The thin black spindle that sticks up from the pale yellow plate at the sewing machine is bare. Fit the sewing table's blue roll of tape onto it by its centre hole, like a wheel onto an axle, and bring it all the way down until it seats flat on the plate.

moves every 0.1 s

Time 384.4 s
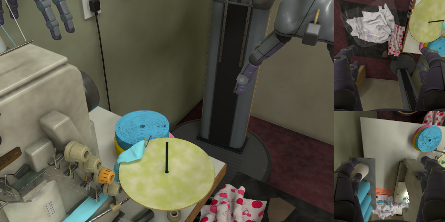C537 R423571430500600500590500455151t522413676i522587676m478587676r478413676e496543498 L555576366500600500410500544151t522588676i522412676m478412676r478588676e637518434

Lt500499500i500501500m500501500r500499500
L496502504
L489505509
L479509516499499500500
L470512522499497500500
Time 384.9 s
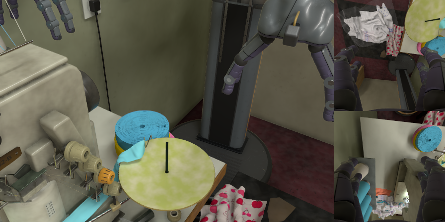C537 R423571430500600500590500455151t522413676i522587676m478587676r478413676e496543498 L549579371500600499410500543151t522587676i522413676m478413676r478587676e635519434

L464515527498495500500
L462517530498494501500
L462518530498493501500
L462518530498493501500
L461518530497494501500e478516504
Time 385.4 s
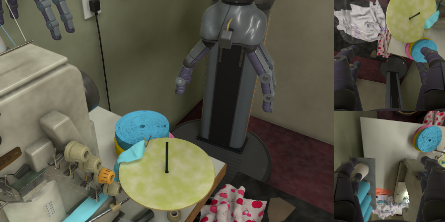C537 R423571430500600500590500455151t522413676i522587676m478587676r478413676e496543498 L527589387499600495405501532151t522587676i522413676m478413676r478587676e625526435

L462519529497494501500e476516505
L462519529498494501500e475515505
L462519529498493501500
L462520529497493501500
L462521528497494501500
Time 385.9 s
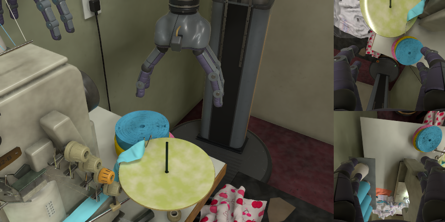C537 R423571430500600500590500455151t522413676i522587676m478587676r478413676e496544498 L508599401499600491402501520151t522587676i522413676m478413676r478587676e611534438

L463523528497494501500
L463524528497493501500
L465526526498494501500e470513514
L468527523498496501500e472512515
L476526516499497501500
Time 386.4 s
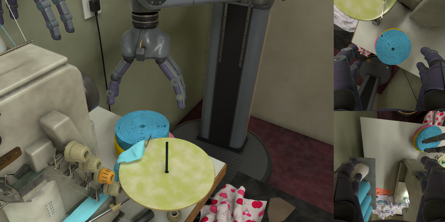C537 R423571430500600500590500455151t522413676i522587676m478587676r478413676e496544498 L487615416500599487400501509151t522587676i522413676m478413676r478587676e593540444

L486521508
L495514503
L499505501499500501500
hold
hold
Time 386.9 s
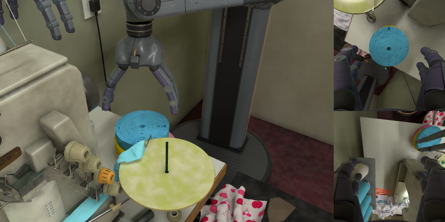C537 R423571430500600500590500455151t522413676i522587676m478587676r478413676e496544498 L484620418499599486400500507151t522587676i522413676m478413676r478587676e589542446

L501501500
L501506499
L501513497
L500522496
L500528496
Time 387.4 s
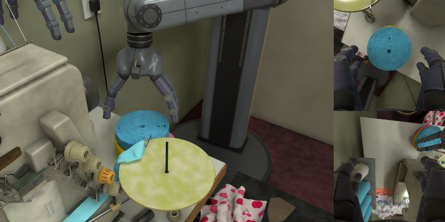C537 R423571430500600500590500455151t522413676i522587676m478587676r478413676e496544498 L484627416499599486400500508151t522587676i522413676m478413676r478587676e588542447

L500527496
L500522497
L500516498
L500512498
L500506499
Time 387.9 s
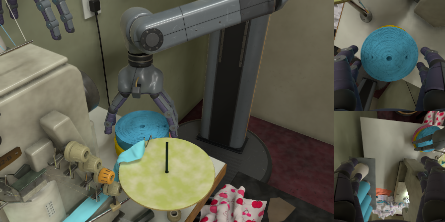C537 R423571430500600500590500455151t522413676i522587676m478587676r478413676e496544498 L484637415499599486400500507151t522587676i522413676m478413676r478587676e585544450

hold
hold
Lt500496500i500504500m500504500r500496500
Lt500488500i500512500m500512500r500488500
Lt500489500i500512500m500512500r500488500
Lt500491500i500511500m500511500r500489500
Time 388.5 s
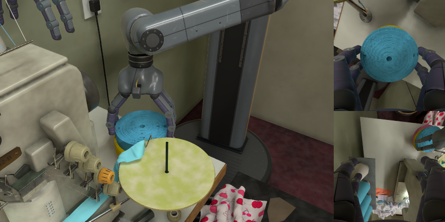C537 R423571430500600500590500455151t522413676i522587676m478587676r478413676e496544498 L484637415499599486400500508130t522575676i522425676m478426676r478574676e585544450

Lt500494500i500511500m500511500r500489500
Lt500500501i500501500m500501500r500499500
Lt500498502i500513502m500512502r500486502
Lt500487503i500527502m500526502r500472502
Lt500479503i500537501m500537501r500461501
Lm500535501
hold
Lr500461501
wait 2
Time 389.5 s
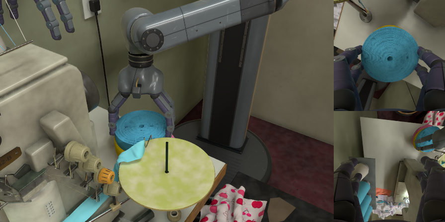C537 R423571430500600500590500455151t522413676i522587676m478587676r478413676e496544498 L484637415499599486400500508125t522574677i522430676m478430676r478573676e585544450

L500494500
L500487500
L500479500e505498497
L501475500e506498496
L500478500
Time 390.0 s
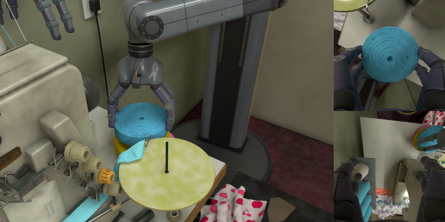C537 R423571430500600500590500455151t522413676i522587676m478587676r478413676e496543498 L484631415499599486400500508125t522574677i522430676m478430676r478573676e587543448

L499484500
L500491500
L500497500
hold
hold
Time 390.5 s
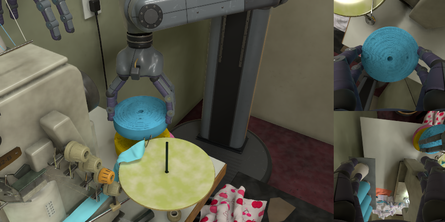C537 R423571430500600500590500455151t522413676i522587676m478587676r478413676e496544498 L484625415499599486400500508125t522574677i522430676m478430676r478573676e588542447

L504492502
L507482503501499500500
L512471501501495500500
L516463498500492500500
L518459490500489500500
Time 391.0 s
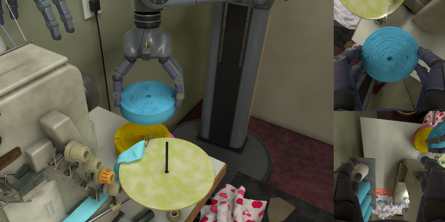C537 R423571430500600500590500455151t522413676i522587676m478587676r478413676e496544498 L490611415500599486400499499125t522574677i522430676m478430676r478573676e594540444

L518458481500488500500e511491491
L516463471501487499500e506490491
L514469465501487499500e501488490
L512477458500487499500
L509484454500487500500
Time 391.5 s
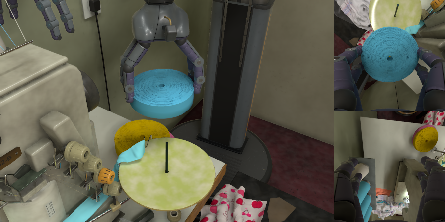C537 R423571430500600500590500455151t522413676i522587676m478587676r478413676e496544498 L499594396503599487403500474125t522574677i522430676m478430676r478573676e598534438

L507491452500487500500
L505495451500488500500
L503500452500489500500
L501504456499491500500
L500505467498494500500
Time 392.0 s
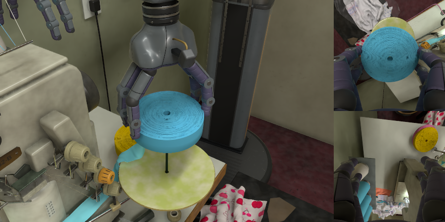C537 R423571430500600500590500455151t522413676i522587676m478587676r478413676e496544498 L501593371506599489411501455125t522574677i522430676m478430676r478573676e588525435

L499504478
L500502489499500500500
hold
hold
Lt499481502r501460501
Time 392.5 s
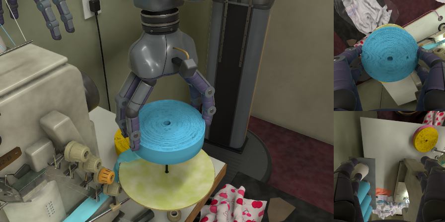C537 R423571430500600500590500455151t522413676i522587676m478587676r478413676e496544498 L501594366506599488411500454125t522574677i522430676m478430676r478573676e584523434

L499501500
L500505500
L500509500
L500512500
L500514501
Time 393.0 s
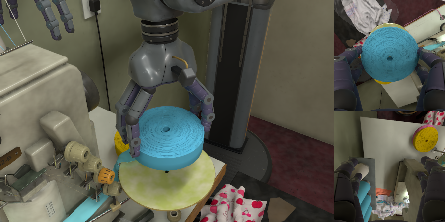C537 R423571430500600500590500455151t522413676i522587676m478587676r478413676e496544498 L501598366506599488411500454125t522574677i522430676m478430676r478573676e584523435

L501519501
L500523500
L500528500
L500530500
L500526500
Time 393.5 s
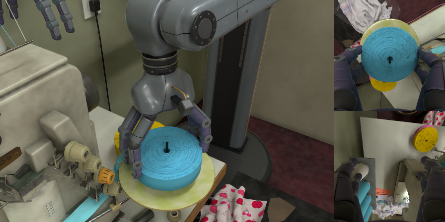C537 R423571430500600500590500455151t522413676i522587676m478587676r478413676e496544498 L501613366507599489411501454125t522574677i522430676m478430676r478573676e580525437

L500519500
L500513501
L501508501
L500505501
hold
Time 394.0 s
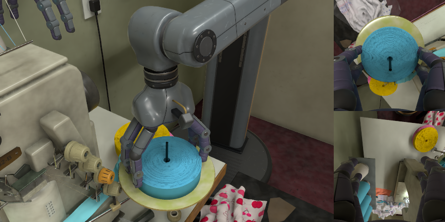C537 R423571430500600500590500455151t522413676i522587676m478587676r478413676e496544498 L501619366506599488411500454125t522574677i522429676m478430677r478573676e577526439

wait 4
Lt500488502i500527501m500526501r500469502
Lt500495501i500509501m500509501r500490502
Lt500501500i500499500m500499500r500501500
Lt500502500i500498500m500498500r500502500
Lt500503500i500497500m500497500r500503500
Lt500503500i500497500m500496500r500503500
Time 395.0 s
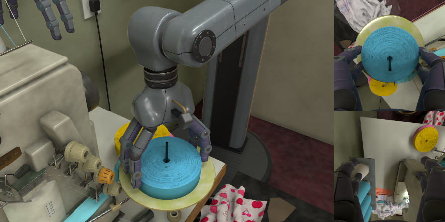C537 R423571430500600500590500455151t522413676i522587676m478587676r478413676e496544498 L501619366506599488411500454132t522577677i522426676m478427676r478577676e577526439

Lt500506500i500487500m500487500r500511500
Lt500509499m500487500
Li500492500
hold
hold
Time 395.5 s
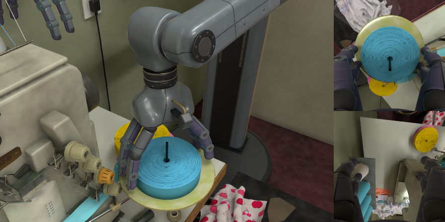C537 R423571430500600500590500455151t522413676i522587676m478587676r478413676e496544498 L501619366506599488411500454151t522587676i522413676m478413676r478587676e577526439

hold
L500498500
L500491500
L500482500
L501469501
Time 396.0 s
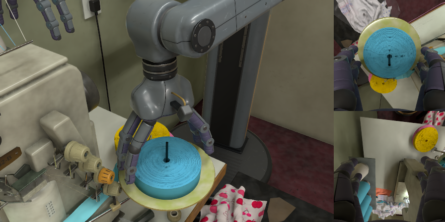C537 R423571430500600500590500455151t522413676i522587676m478587676r478413676e496544498 L501613366506599488411500454151t522587676i522413676m478413676r478587676e579526438

L504459503
L506454508
L509454513
L514459519
L516466523
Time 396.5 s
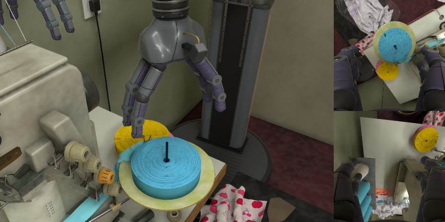C537 R423571430500600500590500455151t522413676i522587676m478587676r478413676e496543498 L506589373506599487411499454151t522587676i522413676m478413676r478587676e593525433

L515477521
L511485515
L506494508
hold
hold
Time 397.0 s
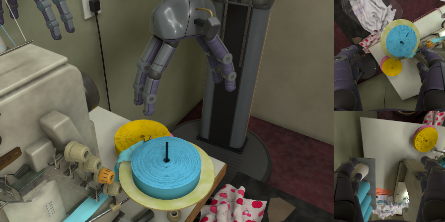C537 R423571430500600500590500455151t522413676i522587676m478587676r478413676e496544498 L510584379506599488411500454151t522587676i522413676m478413676r478587676e601525432

hold
hold
hold
hold
hold
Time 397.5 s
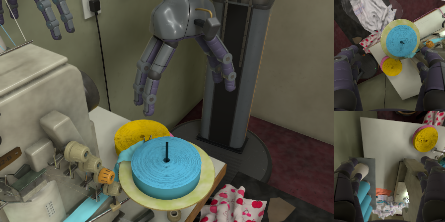C537 R423571430500600500590500455151t522413676i522587676m478587676r478413676e496544498 L510584379506599488411500454151t522587676i522413676m478413676r478587676e601525432

hold
hold
hold
hold
hold
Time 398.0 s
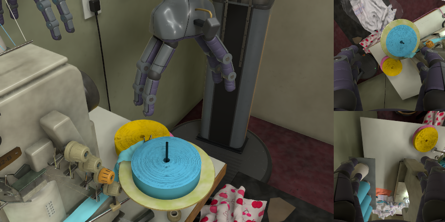C537 R423571430500600500590500455151t522413676i522587676m478587676r478413676e496544498 L510584379506599488411500454151t522587676i522413676m478413676r478587676e601525432

done
